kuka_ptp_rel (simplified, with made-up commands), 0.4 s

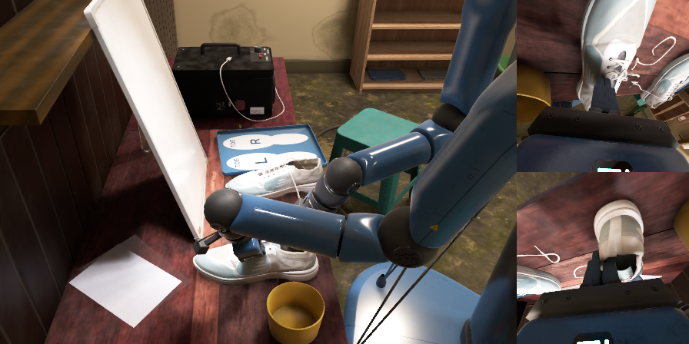R joints -44 -7 97 -15 -70 40, 394 14 57, 42 6 -91, -12 99 1, 8. L joints -4 11 80 27 -99 -152, 461 85 81, -18 -44 -88, 39 -85 35, 0. Torso joints 497. Base. Camera 293 772 825, 19 -78 -60, -97 -25 1

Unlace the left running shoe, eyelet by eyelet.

R: GRIP(0.0)
L: PTP_REL {A1 -1.23, A2 1.33, A3 0.18, A4 0.25, A5 -0.75, A6 1.81}
